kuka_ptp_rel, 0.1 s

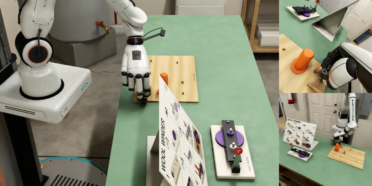R joints -45 16 129 -60 69 123, 413 170 29, 0 -1 -100, 38 -93 1, 17, tips 21 48 175, 33 85 177, 9 86 177, -14 57 93, -30 55 84. Torso joints 542. Base. Camera 880 -1083 981, -29 76 -58, 94 34 -2

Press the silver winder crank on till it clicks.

PTP_REL {A1 0.06, A2 0.03, A3 -0.06, A4 -0.02, A5 0.00, A6 -0.05}
GRIP(0.0)
SET_thumb({thumb_x -0.4, thumb_y -3.6, thumb_z 1.2})
SET_index({index_x 0.3, index_y 2.0, index_z 0.1})
SET_middle({middle_x 0.0, middle_y 0.8, middle_z 1.1})
SET_little({little_x 1.1, little_y 0.7, little_z 0.1})
